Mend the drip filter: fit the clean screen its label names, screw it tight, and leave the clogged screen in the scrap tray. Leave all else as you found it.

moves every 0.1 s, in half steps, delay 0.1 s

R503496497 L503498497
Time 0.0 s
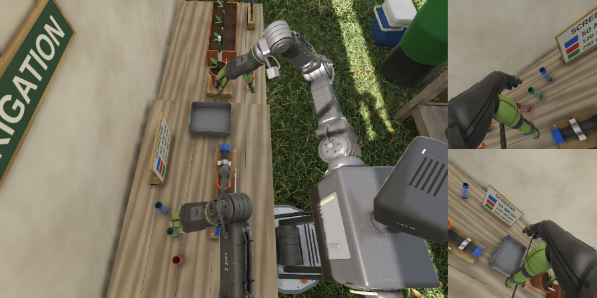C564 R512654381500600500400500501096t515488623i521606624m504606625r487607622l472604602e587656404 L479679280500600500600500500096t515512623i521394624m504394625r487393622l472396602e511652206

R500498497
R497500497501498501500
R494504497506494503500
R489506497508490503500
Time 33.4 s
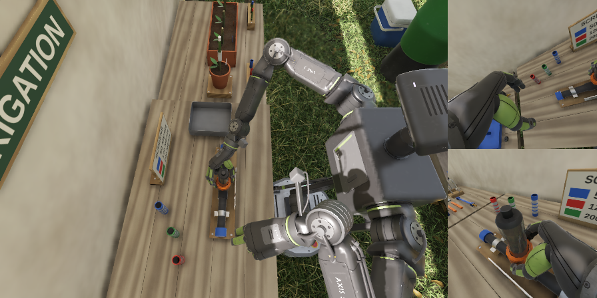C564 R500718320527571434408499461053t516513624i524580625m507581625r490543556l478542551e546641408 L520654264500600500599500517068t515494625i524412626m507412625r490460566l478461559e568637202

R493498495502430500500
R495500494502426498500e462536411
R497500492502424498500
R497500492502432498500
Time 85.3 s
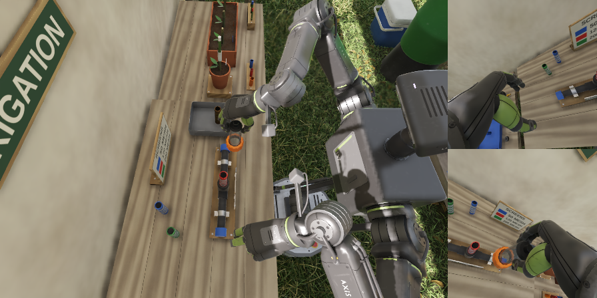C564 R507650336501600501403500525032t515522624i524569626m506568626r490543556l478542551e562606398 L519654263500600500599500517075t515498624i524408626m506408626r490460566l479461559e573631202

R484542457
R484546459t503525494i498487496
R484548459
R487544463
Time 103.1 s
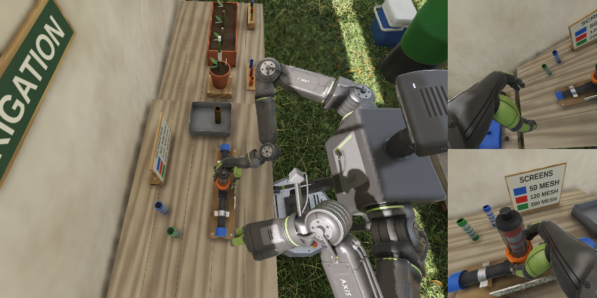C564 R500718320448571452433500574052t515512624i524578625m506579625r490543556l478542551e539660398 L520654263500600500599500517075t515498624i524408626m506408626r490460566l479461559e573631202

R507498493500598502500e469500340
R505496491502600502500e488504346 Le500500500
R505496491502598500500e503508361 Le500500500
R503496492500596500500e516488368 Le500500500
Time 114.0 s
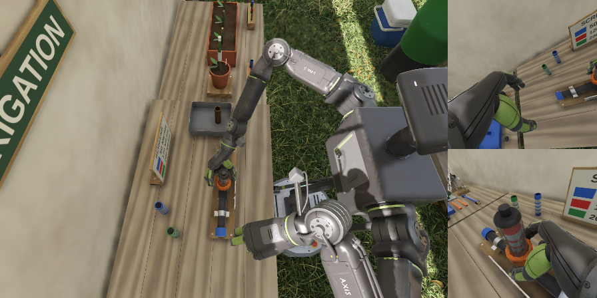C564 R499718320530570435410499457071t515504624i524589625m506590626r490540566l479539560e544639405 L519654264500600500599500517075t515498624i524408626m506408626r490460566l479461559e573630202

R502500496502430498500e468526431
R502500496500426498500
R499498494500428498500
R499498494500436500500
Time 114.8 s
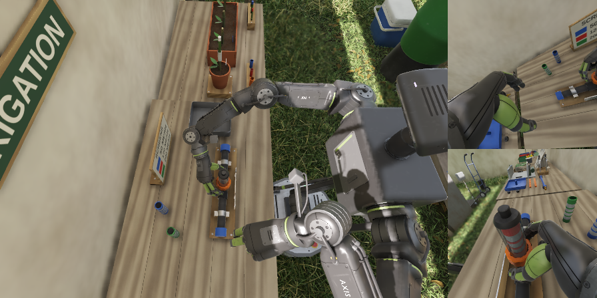C564 R499718320567571478470500405071t515504624i524589625m506590626r490540566l479539560e535655378 L519654263500600500599500517075t515498624i524408626m506408626r490460566l479461559e573630201

R502496504500500500500
hold
hold
hold
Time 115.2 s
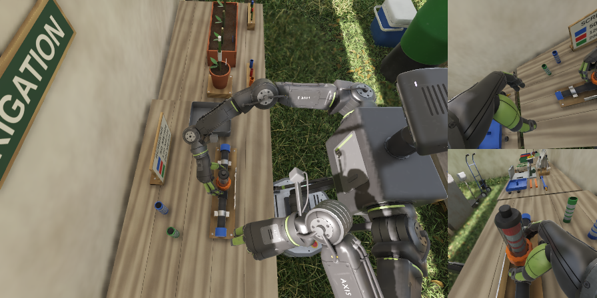C564 R499718320567571479470500405071t515504624i524589625m506590626r490540566l479539560e535655378 L520654263500600500599500517075t515498624i524408626m506408626r490460566l479461559e573630201

Rt500505500i500496500m500497499
Rt500507500i500494500m500495499
Rm500495500
Rt500506500i500495500m500495500
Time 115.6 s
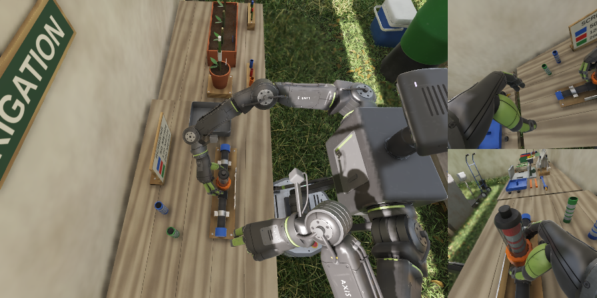C564 R499718320567571479470500405062t515509624i524584625m506586625r490540566l479539560e535655378 L520654263500600500599500517075t515498624i524408626m506408626r490460566l479461559e573630201

Rt500505500i500495500m500495500
Rt500505500i500495500m500495500
Rt500499500i500501500m500495500
Rt500507500i500497500m500497500l500500499
Rt501518498i499492499m500494499r500500497l500500497
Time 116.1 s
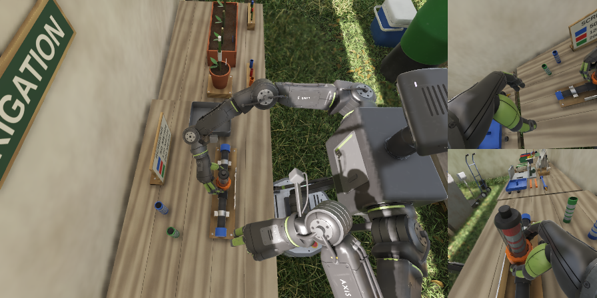C564 R499718320567571478470500405055t515511624i524581625m506581625r490540566l479539560e535655378 L519654263500600500599500517075t515498624i524408626m506408626r490460566l479461559e573630201

Rt502527496i499487499m500490498
R502498502500502500500m500489498r500500497l501500497
R502498504500516500500t502526495i499486498m500487497r500500497l501501497
R505498506500534500500r500500497
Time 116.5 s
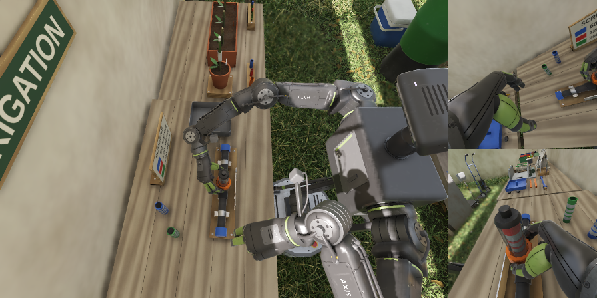C564 R499718320565571473462500407052t515513624i524580625m506581625r490540561l479540555e535653380 L519654263500600500599500517075t515498624i524408626m506408626r490460566l479461559e573630201

R505498508500552500500r500500497l500500498
R507498509500564500500r500500497l500500498
R507498507500570500500e529446572
R507498507500572500500e530456564
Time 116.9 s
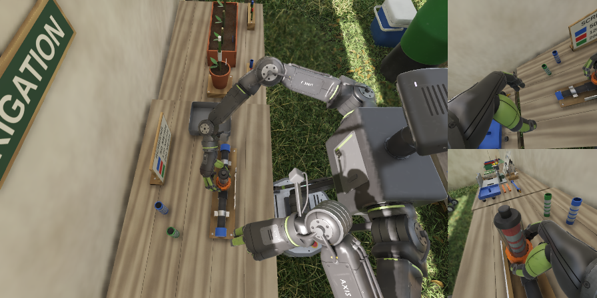C564 R499718320549570449428500430052t515513624i524580625m506580625r491540558l479540553e541641397 L520654264500600500599500517075t515498624i524408626m506408626r490460566l479461559e573630201

R509500507500570500500r499501498l500501498e531490575
R510500503500568500500
R512502501502562500500
R512502503502560500500i499488499m500489498r500502499l500501499e536624583
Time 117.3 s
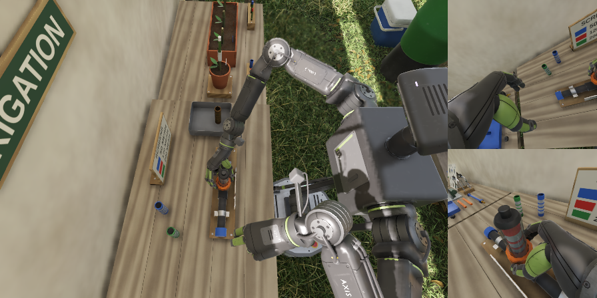C564 R500718320516571431402501479052t515514624i524580625m506581625r490541557l478541551e548648416 L519654264500600500599500517075t515498624i524408626m506408626r490460566l479461559e573630201

R510502503502560500500e526612544
R508502501500568500500e507584505
R510502499500576500500e479542466
R510500497500582502500e451498426
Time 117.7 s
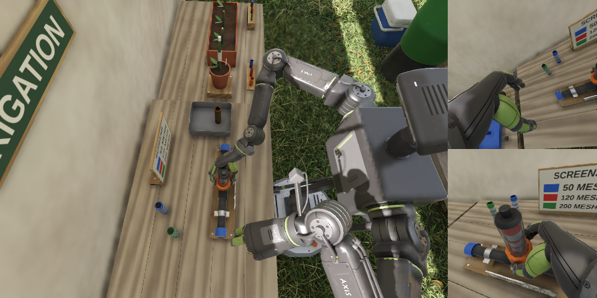C564 R500718320485571432403501523052t515514624i525581626m507582625r490542556l478542551e550665419 L520654263500600500599500517075t515498624i524408626m506408626r490460566l479461559e573631201

R508500495500588502500e433470384
R508500495500594502500e435478355
R507498493500598502500e449498340
R505498493502600502500e467496332
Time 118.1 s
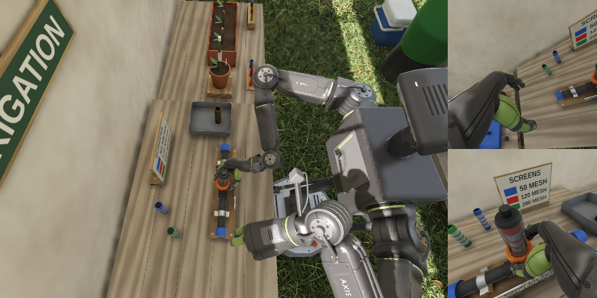C564 R500719320445571456439501579052t515514624i524580626m507581625r490542556l478542551e537662391 L520654263500600500599500517075t515498624i524408626m506408626r490460566l479461559e573630202

R503498492502600502500e483482339
R503498492502600502500e501502355 Le502498500
R501498492502596500500e514496368
R499498494500590500500e523478377 Le502496498
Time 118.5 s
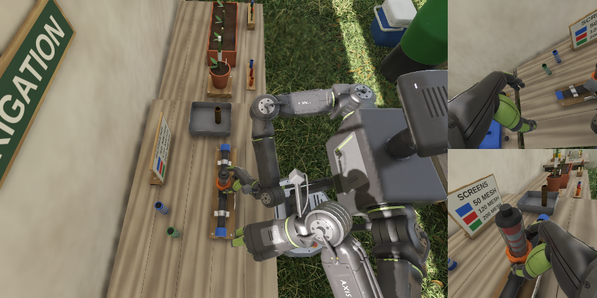C564 R500719320430571505507500600052t515513624i524580626m506580625r490542556l478542551e536660360 L519654263500600500599500517075t515498624i524408626m506408626r490460566l479461559e573629202

R500498496500574502500e525482401
R500496498500554500500
R500496502500528500500
hold
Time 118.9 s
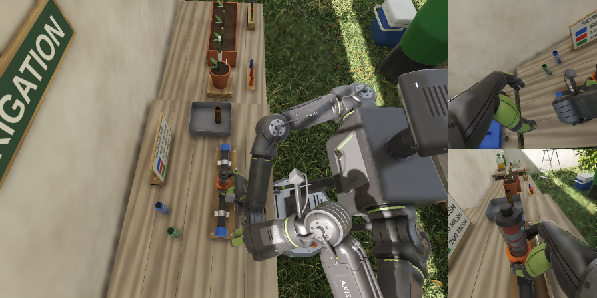C564 R500719319438571533547500588052t515513624i524580626m506580625r490542556l478542551e540659345 L519654263500600500599500517075t515498624i524408626m506408626r490460566l479461559e573629202

hold
hold
Rt502517498i499492499m500493499
R502496504500496500500t500504500i500498500m500498500
R503498506500492500500t500499500i500502500m500502500
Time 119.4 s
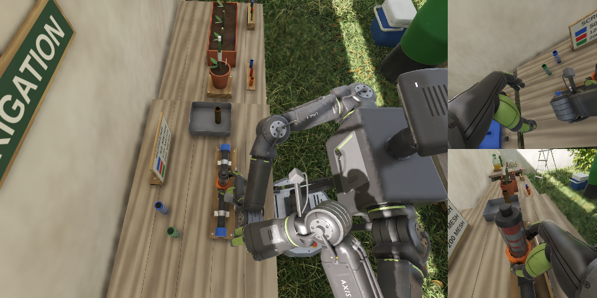C564 R501719319438571533546500589053t515512625i524580626m506580626r490542556l478542551e540658345 L519654263500600500599500517075t515498624i524408626m506408626r490460566l479461559e573629202

R503498506500486500500t500497500i500504500m500504500
R503498506500474500500t500495500i500507500m500507500r500500501l500500501e490498525
R503498506500458500500t500492500i500508500m500508500r500500503l500499503e484504546
R503500510500436500500t499494500m500505500r500499503l501497504e477510576
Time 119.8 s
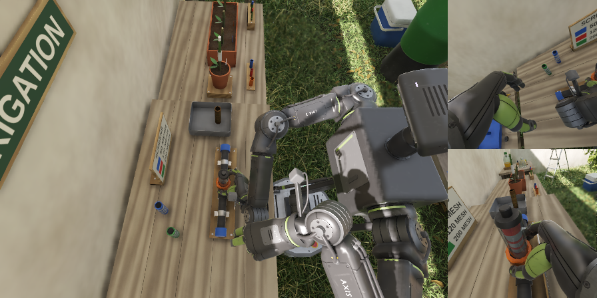C564 R501719320432571520529500596067t515506625i524587626m506587626r490542557l478541552e538657351 L520654263500600500599500517075t515498624i524408626m506408626r490460566l479461559e573630202

R501500512500418500500t500498500r500498507l500499504e477512603
R499498512498408500500t500501500l500499502e484486612
R497496512498404500500r500500504l500500502e496456609
R497496510500404500500r500500502e505450620
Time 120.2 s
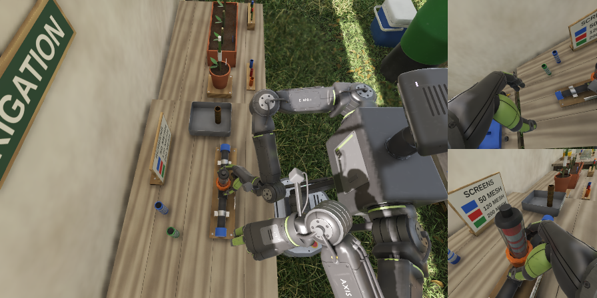C564 R500719320437571468455500589071t515504625i524589626m506589626r490541564l478539556e535654374 L519654264500600500599500517075t515498624i524408626m506408626r490460566l479461559e573629202

R499502510500404498500r500500502l501500502
R495494507498410500500
R497502506500416498500l500500502e537486621
R498500502500428498500l500500502e548562634
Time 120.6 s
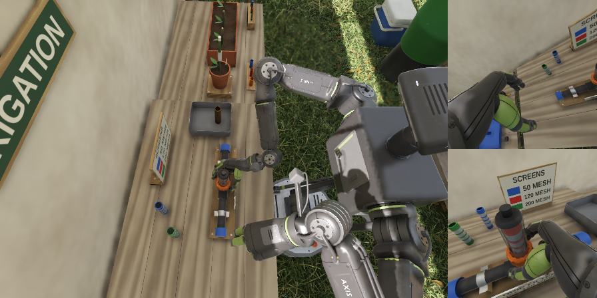C564 R501719320470571437410501544071t515504625i524589626m506589626r490540566l478539558e541647400 L519654263500600500599500517075t515498624i524408626m506408626r490460566l479461559e573630201

R496498504498444500500e549590618
R493496511498458502500e541562575
R492496505498462502500e528524544
R494502501500462500500e518512526
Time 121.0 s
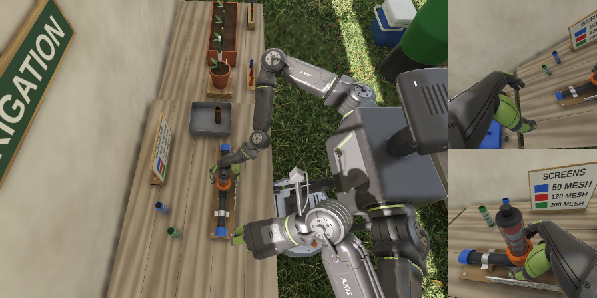C564 R500719320489571430401500515071t515504625i524589626m506589626r490540566l478539559e549660419 L520654264500600500599500517075t515498624i524408626m506408626r490460566l479461559e573630201

R496500500500458498500e512494517
R496500500500446498500
R496496496498438500500
R492494497496436502500
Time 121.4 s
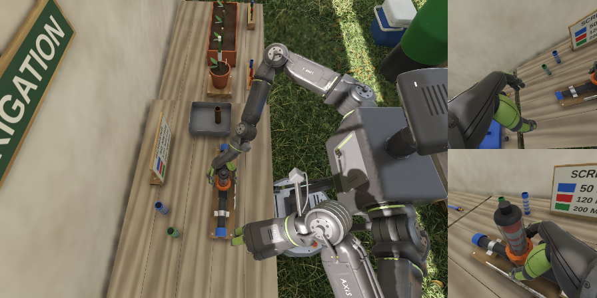C564 R500719320517571431403501477071t515504625i524589626m506589626r490540566l478539559e549651417 L520654264500600500599500517075t515498624i524408626m506408626r490460566l479461559e573630201

R490494497498436502500e463412401
R494492497500434500500e465456403
R500496496500430498500e466508419
R502498496500426498500
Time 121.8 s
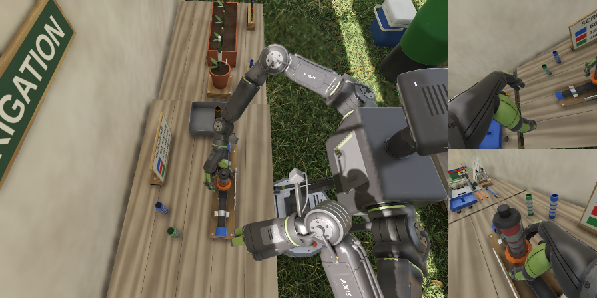C564 R499719320547571447426499433071t515504625i524589626m506589626r490540566l478539559e541641398 L519654263500600500599500517075t515498624i524408626m506408626r490460566l479461559e573630201

R502500496500426500500
R499498494500434500500
R501496494500448498500
R504496498500470498500
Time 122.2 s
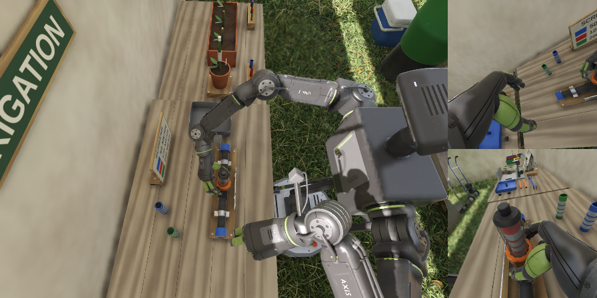C564 R499719320567571476465501406071t515504625i524589626m506589626r490540566l478539559e535653379 L519654263500600500599500517075t515498624i524408626m506408626r490460566l479461559e573630201

R504496502498490500500
hold
hold
Rt500504500i500497500m500495500
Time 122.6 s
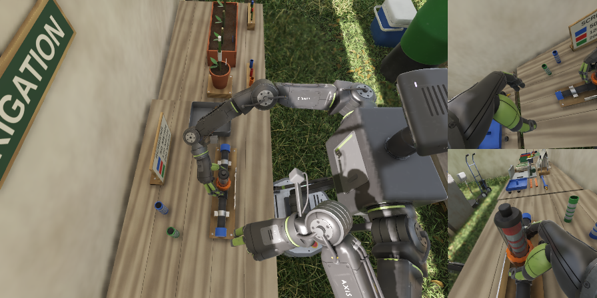C564 R500719320568571478470500405071t515504625i524589626m506589626r490540566l478539559e535655378 L520654264500600500599500517075t515498624i524408626m506408626r490460566l479461559e573630201

hold
Rt500504500i500497500m500495500
Rt500504500i500497500m500495500
Rt500504500i500496500m500495500
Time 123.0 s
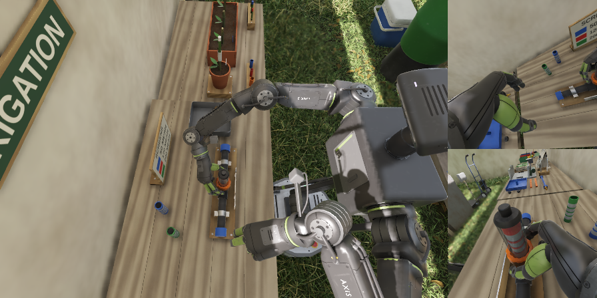C564 R500719320568570478469500405061t515509625i524585626m506583626r490540566l478539559e535655377 L519654263500600500599500517075t515498624i524408626m506408626r490460566l479461559e573630201

Rt500504500i500496500m500495500
Rt500499500i500496500m500499500
Ri500495500
Ri500495500
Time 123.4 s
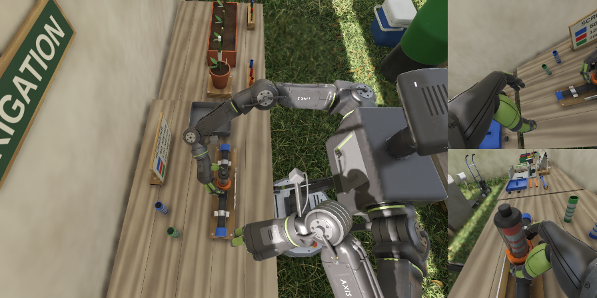C564 R500719320568570478469500405057t515509625i524580626m506582626r490540566l478539559e535655377 L519654263500600500599500517075t515498624i524408626m506408626r490460566l479461559e573630201

Ri500498500
Rt500510499i499496499m500495498r500500499l500500499
Rt501519498i499491499m500490498r500500497l500500497
R502498504500504500500t501525496i499487498m500487497l501500497
R503498506500520500500r500500497
R503498508500540500500t501525496i499486498m499486497r500500497l501501498
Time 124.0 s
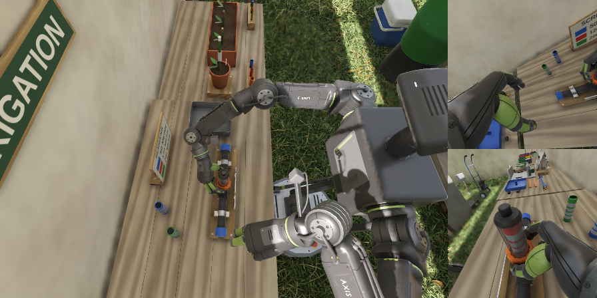C564 R500719320566570474463500407052t515512624i524578625m507580625r490540563l479539556e536653380 L519654263500600500599500517075t515498624i524408626m506408626r490460566l479461559e573630201

R505498510500558502500l501501498
R505498512500570502500r500500497l500500498
R507496509500574500500l500500498e531450577
R507498509500572500500m500486497r500501497l500500498e530470570
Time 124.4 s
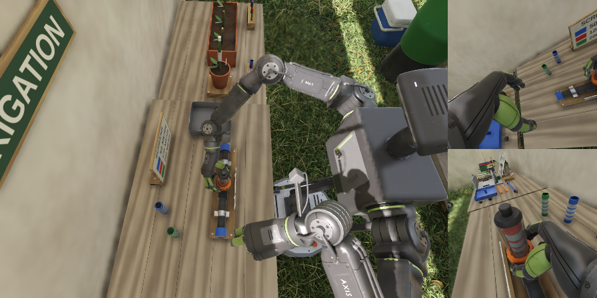C564 R500719320547570446425500434052t515512624i524578626m506580625r490540560l479540554e541641398 L520654264500600500599500517075t515498624i524408626m506408626r490460566l479461559e573630201

R509500509500570500500
R511500507502566500500t502525496r500501498l500501498
R512500505502562498500e539612597
R512500505500560500500e536628569 Le498502500
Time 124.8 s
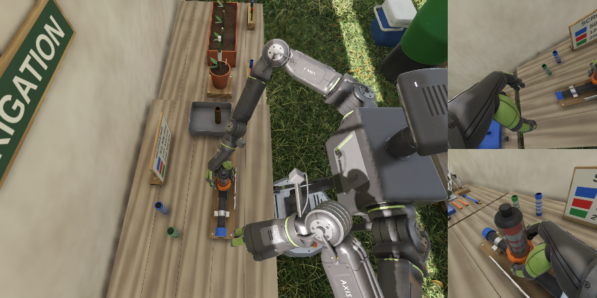C564 R500719320516571431402501478052t514513624i525578626m507580626r490541557l479541551e549652418 L519654263500600500599500517075t515498624i524408626m506408626r490460566l479461559e573630201

R512500505500562500500t503524496i498485497m499485496r499501499l500501499e523610530
R512500503500572500500e501578494
R512500501500580500500e469530451
R512498499498588500500e441488405
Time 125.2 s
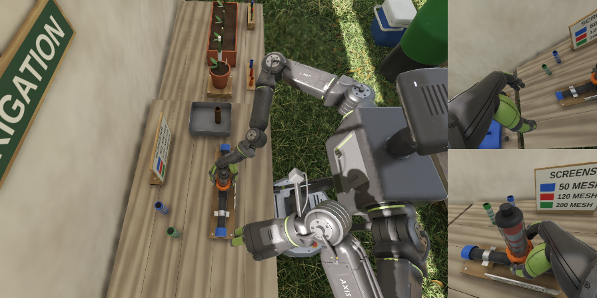C564 R500719320480571433404501530052t516513624i525579626m507580626r490542556l478542551e549668417 L519654263500600500599500517075t515498624i524408626m506408626r490460566l479461559e573630201

R512498497498592502500e434488373
R512498495500596502500e440492349
R512498495500598500500e454482331
R509496493502600500500e472468326
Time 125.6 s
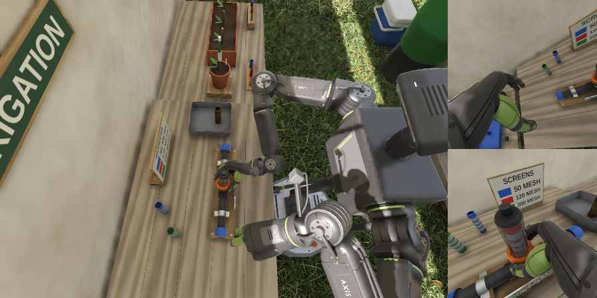C564 R500720320441571461446501584052t516512624i525578625m506579625r490542556l478542551e537664388 L519654263500600500599500517075t515498624i524408626m506408626r490460566l479461559e573630201

R509494491502600502500e491488340
R507496491500598502500e507492357
R505496491500594500500e518476368
R503494492500582500500e523472383
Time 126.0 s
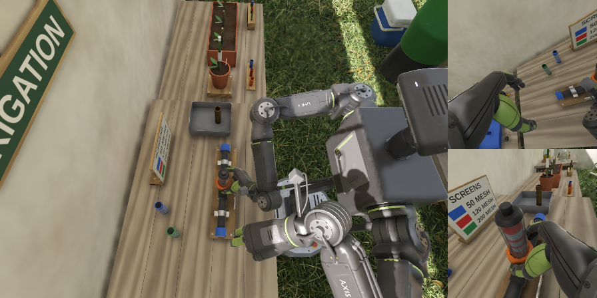C564 R500720320430571511516500599052t516511624i524577625m506579625r490542556l478542551e537660356 L519654263500600500599500517075t515498624i524408626m506408626r490460566l479461559e573630202

R503494494500566500500e524486413
R504494496498540500500
hold
R504494500500502500500
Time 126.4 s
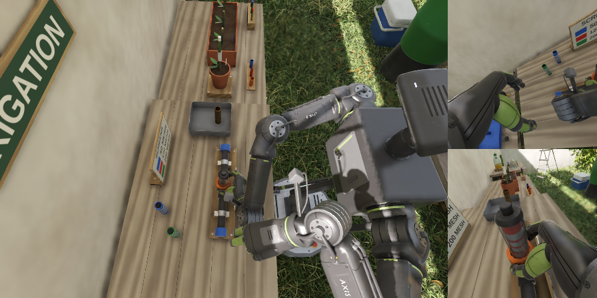C564 R500720320438571533547500588052t515511624i524577625m506579625r490542556l478542551e540659345 L519654264500600500599500517075t515498624i524408626m506408626r490460566l479461559e573630202

hold
hold
Rt501523496i499488498m500489497r500501500e502492496
R504494500500496500500t500511499i499495499m500495499
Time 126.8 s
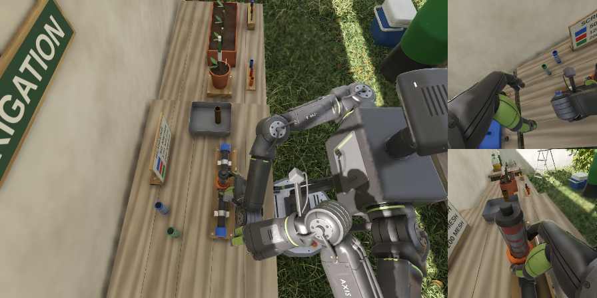C564 R500720320438571534548500588052t515512624i524577625m506579625r490542556l478542551e540659344 L519654263500600500599500517075t515498624i524408626m506408626r490460566l479461559e573630202

R506494501500490500500t500499500i500501500m500501500r500499500
R506494501500484500500t500497500i500502500m500502500r500499500e493500515
R506496503500472500500t500496500i500504500m500504500e487506531
R505498506500458500500t500492500i500511500m500509500r500499502l500499501e482506550
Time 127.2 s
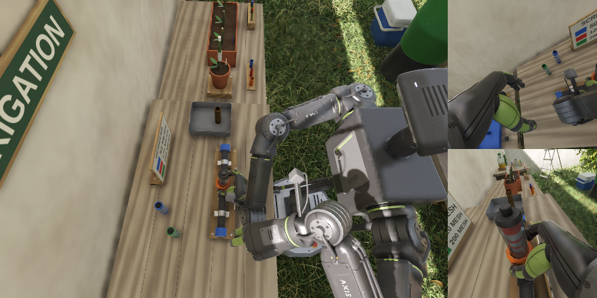C564 R501719320434571526537500593058t515508624i524581625m506582625r490542556l478542550e539658348 L520654263500600500599500517075t515498624i524408626m506408626r490460566l479461559e573630202

R501500510500436498500t500495500r500499506l501498505e477508576
R499502514500418498500i500506500r500499505l500498504e479512604 Le500504498
R497498514498408500500t500501500i500501500l500500504
R497496512498406502500i500499500m501500500r500500502l500499504
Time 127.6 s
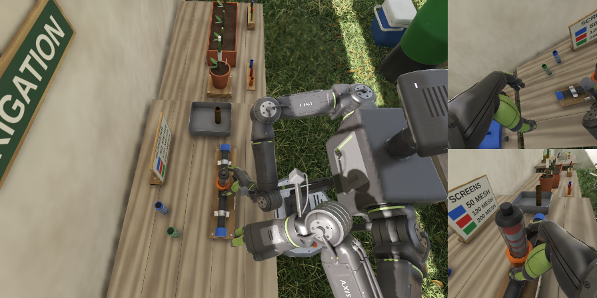C564 R500719320431571486481500598072t515504624i524590625m506590625r490540561l478540555e535657368 L519654264500600500599500517075t515498624i524408626m506408626r490460566l479461559e573630202

R499498510500404500500r500500502l501499504e505454620
R499500508500408500500r500500502
R499498508500424500500r500500502
R499498506500444500500r500500502l500500501
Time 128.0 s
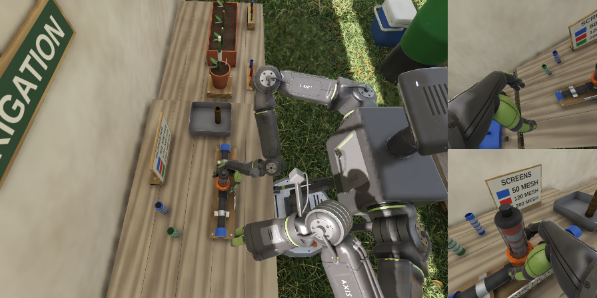C564 R500719320453571447425500566070t515504624i524589625m507590625r490540564l479539559e538648392 L520654264500600500599500517075t515498624i524408626m506408626r490460566l479461559e573630201

R496498504498456500500r500500502
R498500502498458498500e525516574
R500500500500458498500e538586603
R497498506500456500500e550610604
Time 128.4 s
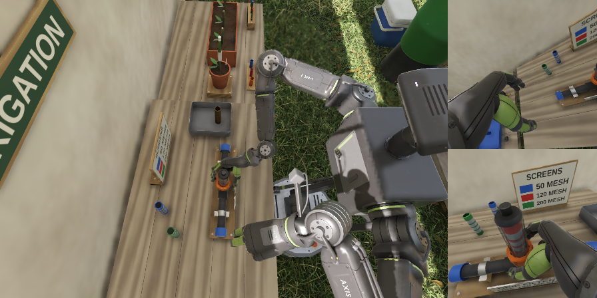C564 R501719319474571435407501538070t515504624i524589625m507590625r490540566l478539560e544654409 L520654263500600500599500517075t515498624i524408626m506408626r490460566l479461559e573630201

R493498513500456500500e545568574
R495498507498454500500e532526545
R496498500498452500500e521504528
R496500498500448500500e507474513
